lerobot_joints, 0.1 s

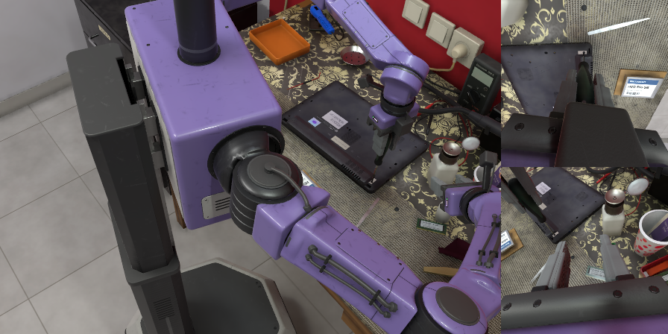R joints 84 67 73 103 -28 -42 113, 512 -168 178, 20 79 -58, 97 -24 0, 42. L joints 90 16 78 94 62 93 149, 447 -20 163, -1 -1 -100, -99 -14 1, 23. Torso joints 785. Base. Camera -107 -685 1096, 21 59 -78, 94 -34 -1
{"right_j1.pos": 84.0, "right_j2.pos": 66.7, "right_j3.pos": 72.6, "right_j4.pos": 102.9, "right_j5.pos": -27.6, "right_j6.pos": -41.5, "right_j7.pos": 112.5, "right_grip.pos": 45, "left_j1.pos": 89.8, "left_j2.pos": 15.7, "left_j3.pos": 78.1, "left_j4.pos": 94.5, "left_j5.pos": 61.6, "left_j6.pos": 93.0, "left_j7.pos": 149.3, "left_grip.pos": 25, "t1.pos": 784.7, "forward.pos": 0.0, "left.pos": 0.0, "turn_left.pos": 0.0}

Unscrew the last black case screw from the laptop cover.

{"right_j1.pos": 84.0, "right_j2.pos": 66.6, "right_j3.pos": 72.6, "right_j4.pos": 102.8, "right_j5.pos": -27.5, "right_j6.pos": -41.5, "right_j7.pos": 112.5, "right_grip.pos": 45, "left_j1.pos": 93.3, "left_j2.pos": 15.6, "left_j3.pos": 74.5, "left_j4.pos": 96.1, "left_j5.pos": 65.7, "left_j6.pos": 89.2, "left_j7.pos": 111.4, "left_grip.pos": 0, "t1.pos": 784.8, "forward.pos": 0.1, "left.pos": 0.0, "turn_left.pos": 0.0}
